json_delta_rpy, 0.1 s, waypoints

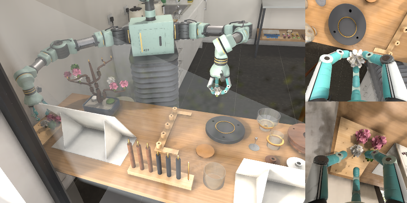R 461 -667 845, 1 -1 -100, 49 87 0, 51, tips 0 -34 146, 29 16 146, -29 17 146. L 512 315 958, 0 0 -100, 40 -91 0, 34, tips 0 25 146, 23 -12 146, -21 -12 146. Base. Camera 1466 24 1577, -82 -4 -57, 1 100 -8

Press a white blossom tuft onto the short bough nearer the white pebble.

{"right": {"position": {"x": 0.4, "y": -0.9, "z": -0.3}, "rotation": {"roll": 0.2, "pitch": 0.2, "yaw": 0.0}, "index": {"index_x": -0.2, "index_y": -0.4, "index_z": 0.3}, "middle": {"middle_x": 0.0, "middle_y": 0.1, "middle_z": -0.1}}, "left": {"position": {"x": 0.5, "y": 0.1, "z": -0.5}, "rotation": {"roll": 0.4, "pitch": 0.3, "yaw": 0.2}, "grip": 0.13, "thumb": {"thumb_x": 1.0, "thumb_y": -12.8, "thumb_z": -5.2}, "index": {"index_x": -16.2, "index_y": 12.8, "index_z": -8.2}, "middle": {"middle_x": 10.4, "middle_y": 5.5, "middle_z": -3.8}}, "base": {"forward": 0.1, "left": 0.3, "turn_left": 0.0}}
